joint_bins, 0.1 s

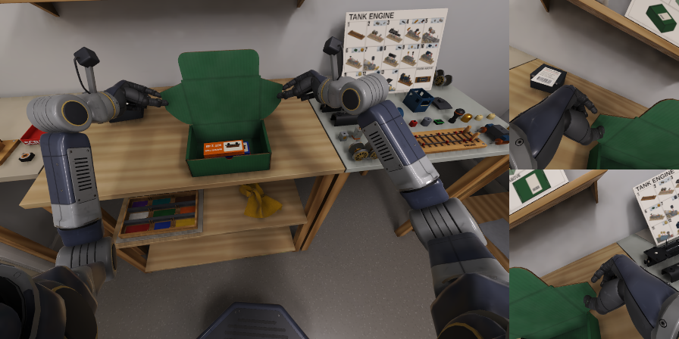R joints 28 64 -52 82 50 -53 75, 674 -46 994, 26 83 -50, 95 -31 0, 18, tips 15 22 124, 15 67 125, 6 43 74, -10 40 66, -21 39 60. L joints 45 45 -25 99 42 -73 60, 611 296 996, 55 -67 -50, -78 -63 0, 17, tips 15 -22 124, 15 -65 126, 6 -44 74, -10 -40 66, -22 -39 60. Torso joints 455. Base. Camera 111 5 1311, 64 4 -77, 6 -100 0

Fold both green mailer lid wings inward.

123 128 125 132 111 125 146 30 128 129 128 128 127 128 128 128 128 128 128 128 128 128 128 122 128 124 133 112 126 142 30 129 127 128 129 129 128 128 128 128 128 128 128 128 128 128 128 128 128 128
